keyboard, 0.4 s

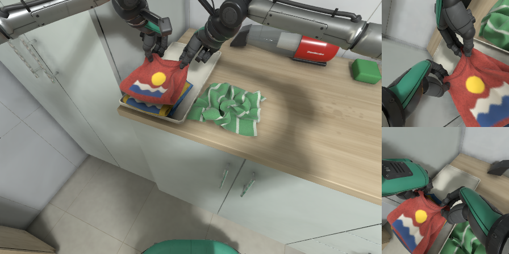R -22 313 464, -56 82 -16, 8 24 97, 0, tips 16 43 122, 24 57 125, 6 55 123, -11 43 56, -22 42 51. L -118 311 498, -30 95 7, -56 -12 -82, 4, tips 16 -43 122, 23 -67 125, 6 -56 124, -10 -43 56, -22 -42 51. Base. Head 0 46. Camera 1292, 0 80 60, 100 0 0

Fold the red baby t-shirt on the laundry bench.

R> a1 r2 s1 L> a1 r3 s2 x4 thumb 0 -3 -1 index 0 3 -1 middle 0 3 -1
